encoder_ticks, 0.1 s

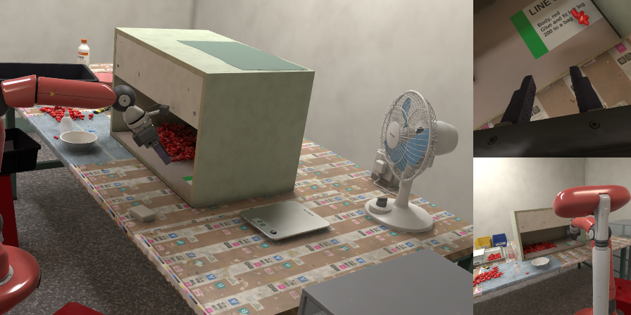R joints -3 0 -18 94 -7 49 8, 558 -161 97, 56 -26 -79, -37 -93 4, 44. Torso joints 195. Camera -223 -1542 734, 56 74 -36, 82 -56 12
2017,2049,1838,3115,1966,2600,2139,44,195

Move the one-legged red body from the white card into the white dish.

2051,2088,1812,3133,2000,2475,2119,44,195
